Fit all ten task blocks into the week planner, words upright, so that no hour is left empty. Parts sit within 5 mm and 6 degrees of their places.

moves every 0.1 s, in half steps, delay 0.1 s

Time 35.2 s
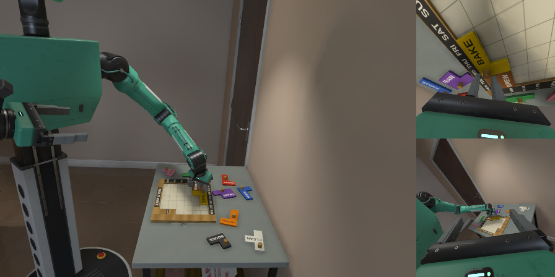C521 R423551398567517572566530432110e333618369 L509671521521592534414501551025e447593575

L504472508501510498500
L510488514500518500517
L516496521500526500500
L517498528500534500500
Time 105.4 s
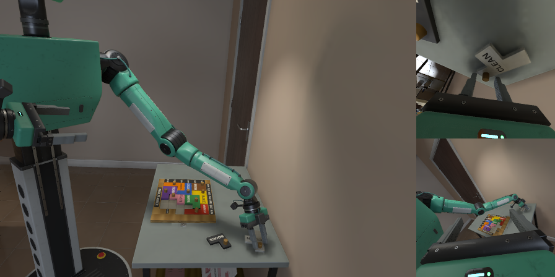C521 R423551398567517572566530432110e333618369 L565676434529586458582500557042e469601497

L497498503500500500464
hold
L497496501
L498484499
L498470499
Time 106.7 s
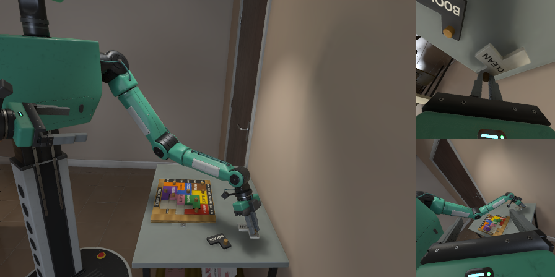C521 R423551398567517572566530432110e333618369 L558664441536587465570500571015e458611509

L445498544498462499500
L443500543500460500500
L443498543500460500500
L443498545500462500500
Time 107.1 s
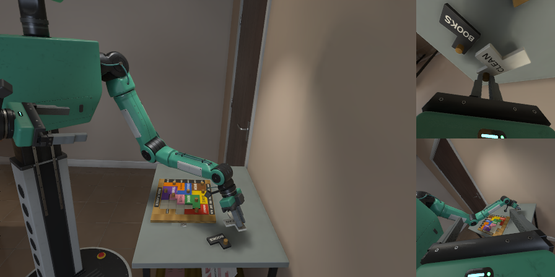C521 R422551398567517572566530432110e333618369 L546664450545586476547501588015e444619515

L443498545500462500500
L445500546500460500500
L445500546502460501500
L443500545502460501500
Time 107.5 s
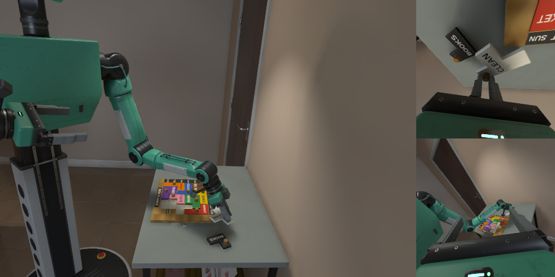C521 R422551398567517572566530432110e333618369 L534664459550586489520501598015e429625516

L441498544500460500500
L441498544500462500500
L443498545500462500500
L442498547500460500500
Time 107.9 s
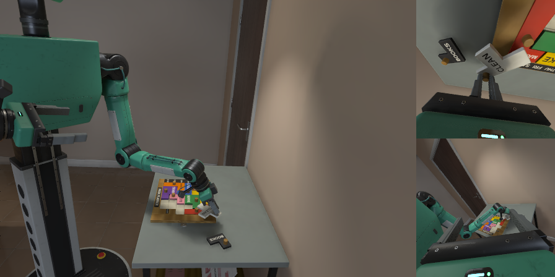C521 R422551398567517572566530432110e333618369 L522664469551586504491501600015e414628514

L440500546500460500500
L440500546502460501500
L441498544502462501500
L441498544500462500500
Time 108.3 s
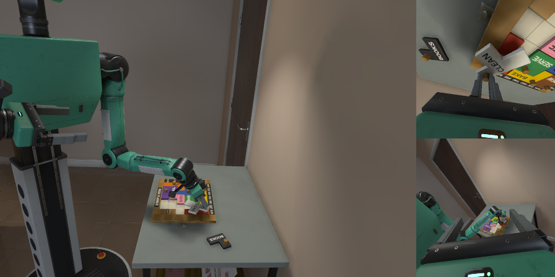C521 R422551398567517572566530432110e333618369 L509664478547586519462501593015e401628511

L441500544500462500500
L444500541500464500500
L453502534500470500500
L467506526500478500500e477496493
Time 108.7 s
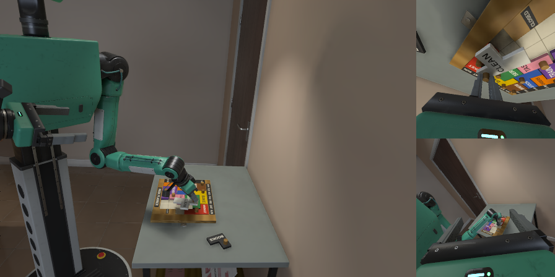C521 R422551398567517572566530432110e333618369 L497664487541586530439501579015e389627506

L479514516500486500500e489498500
L491522507
L497522503500498500500
L497516501
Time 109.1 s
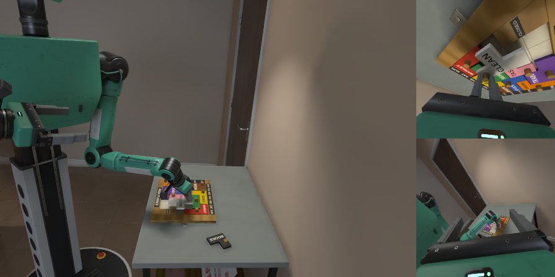C521 R422551398567517572566530432110e333618369 L492667491537586535430501572015e385626506

L499508502
L499502502
hold
hold
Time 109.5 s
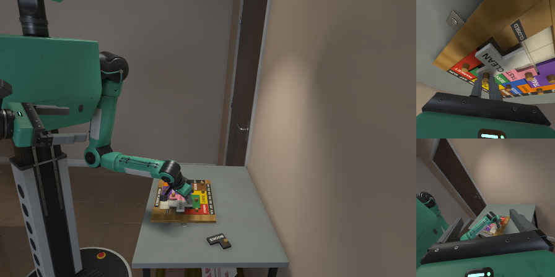C521 R422551398567517572566530432110e333618369 L492670491537586535430501571015e385626506

hold
L497502501
L497506503502500501500
L497508503501502503500
L499510502
L499510502500500500500
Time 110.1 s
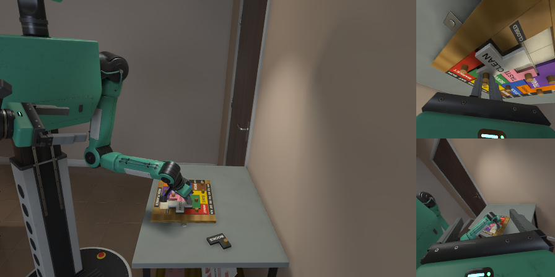C521 R422551398567517572566530432110e333618369 L492671491537586536430500572015e385626506

L499508502
L499506502
L502506501
L502506501
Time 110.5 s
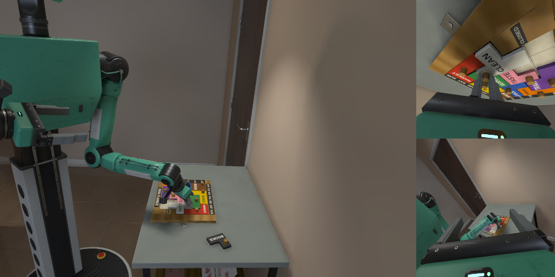C521 R422551398567517572566530432110e333618369 L492673491537586536430500572015e385627506

L502504501
L502504501
hold
hold
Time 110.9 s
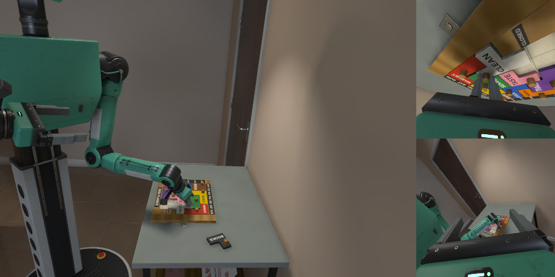C521 R422551398567517572566530432110e333618369 L492674491536586536430500572015e386627506

hold
L501500503500500500510
hold
hold
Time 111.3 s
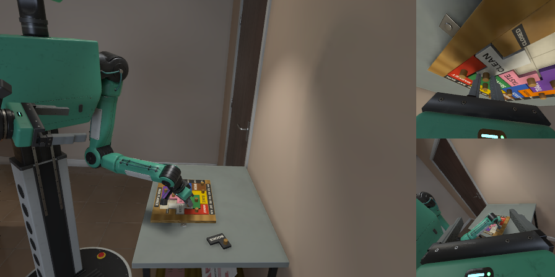C521 R422551398567517572566530432110e333618369 L492674491537586536430499572025e386627506

hold
L497496501
L497486501
L500476500
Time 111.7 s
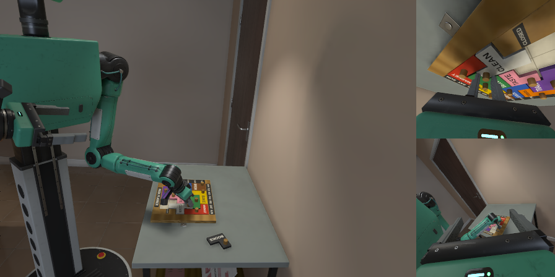C521 R422551398567517572566530432110e333618369 L492674491537586536430500572025e386627506

L500466500
L503464497498504499500
L509476488498510499500
L517488478499518502517
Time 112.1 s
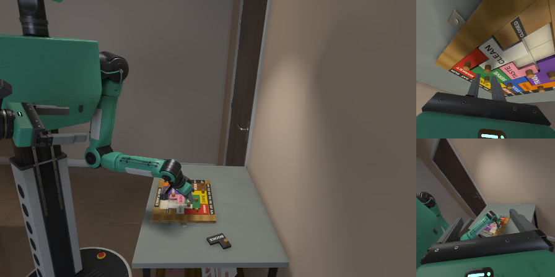C521 R422551398567517572566530432110e333618369 L493667490538586534432500573025e386627506

L525496469499528502500
L531498462497534501500
L532498459497538501500e538504525
L533498457499540502500e541504526
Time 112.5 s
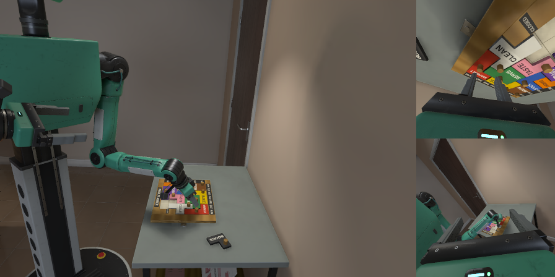C521 R422551398567517572566530432110e333618369 L499667483543587526448500586042e390627508

L534498455499540502500e544504521
L532498454497538503500e545504517
L531498456497538503500
L531498456499540502500
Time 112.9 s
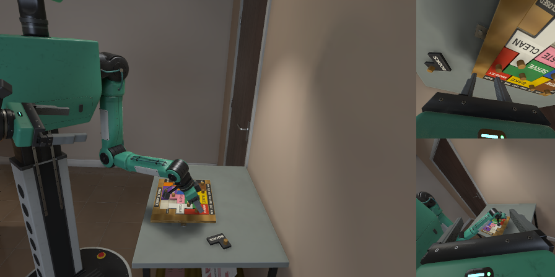C521 R422551398567517572566530432110e333618369 L506667473546588512475500597042e399628512

L531496456499540502500
L529496455499540504500
L529496455499538504500
L529498455499538502500
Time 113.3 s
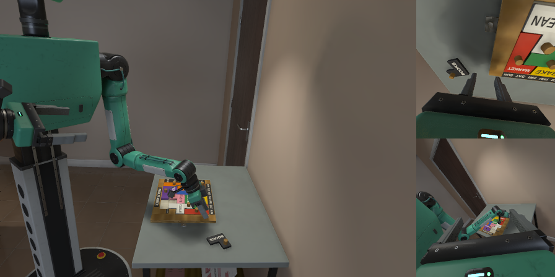C521 R422551398567517572566530432110e333618369 L513666464546589498504500600042e409628516

L529498455499538502500
L529496455499540502500
L529496457501540503500
L529498457501538503500
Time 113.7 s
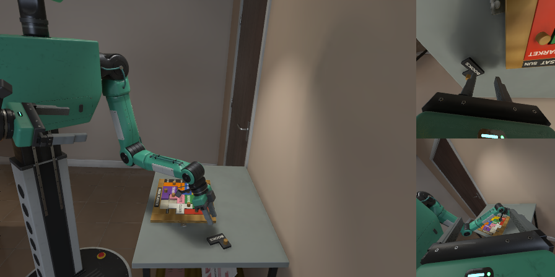C521 R422551398567517572566530432110e333618369 L520666454542590486532500595042e421627517

L529496457499538502500
L529496457499538502500
L526498459501538503500
L525504462501536503500
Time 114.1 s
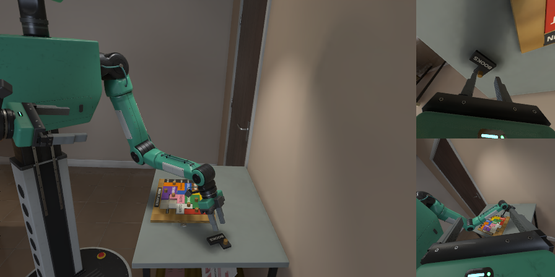C521 R422551398567517572566530432110e333618369 L526666445535591476557500582042e433623517

L520514469501528503500
L514520480499520502500
L506518489500512500500
L501512496
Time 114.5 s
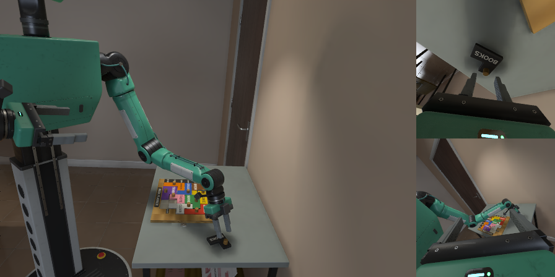C521 R423551398567517572566530432110e333618369 L530669439528591470572501570042e442620514

hold
hold
L498498499
hold
hold
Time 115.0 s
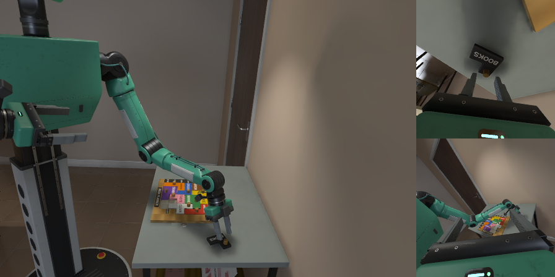C521 R422551398567517572566530432110e333618369 L530671438528591470572500569042e443620514

hold
hold
L500502500
L501510498
L504518495
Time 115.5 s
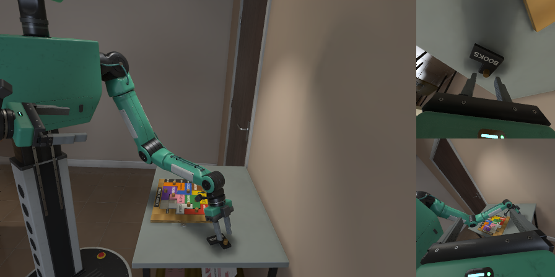C521 R422551398567517572566530432110e333618369 L531671438528591470572500569042e443620513

L507522494
L506516496
L503508499500500500460
L500502500500500500460
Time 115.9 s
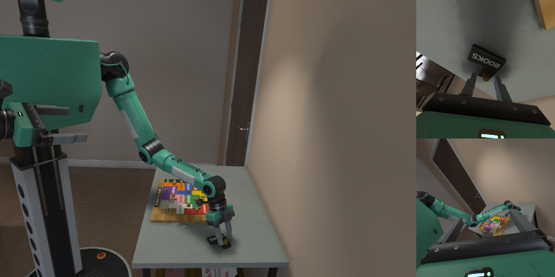C521 R423551398567517572566530432110e333618369 L532676437528591470572500569041e444619511

L500498500500500500468
hold
L499494502
L497484501
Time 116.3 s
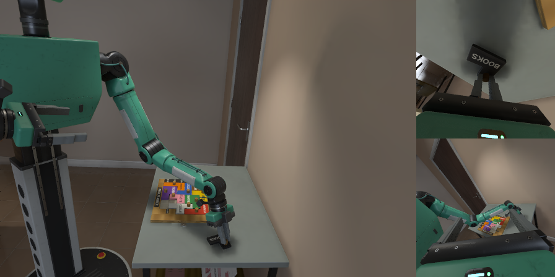C521 R422551398567517572566530432110e333618369 L532676437528591471572500569015e444619511

L497468503
L496450505500498500500
L493444508500496500500
L480458520500490500500
